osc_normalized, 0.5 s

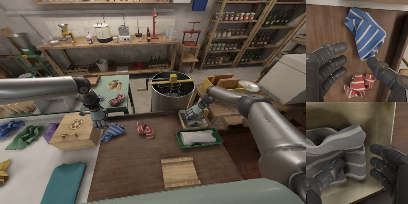R 606 -376 50, 0 37 -93, -1 93 37, 41, tips 0 -30 145, 23 29 147, 0 29 147, -23 29 147. L 531 270 196, -1 1 -100, 100 0 -1, 32, tips 0 26 145, 23 -24 147, 0 -24 147, -23 -24 146. Base. Camera 136 -9 779, 68 -8 -73, -11 -99 0

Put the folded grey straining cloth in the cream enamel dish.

[-0.002, 0.040, 0.016, 0.000, 0.000, 0.000, 0.18, 0.000, -0.022, 0.000, 0.000, 0.025, 0.000, 0.000, 0.025, 0.000, 0.000, 0.025, 0.000, 0.000, 0.000, 0.000, 0.000, 0.000, 0.000, 0.49, 0.000, 0.000, 0.000, 0.000, 0.000, 0.000, 0.000, 0.000, 0.000, 0.000, 0.000, 0.000, 0.000, 0.000, 0.000]
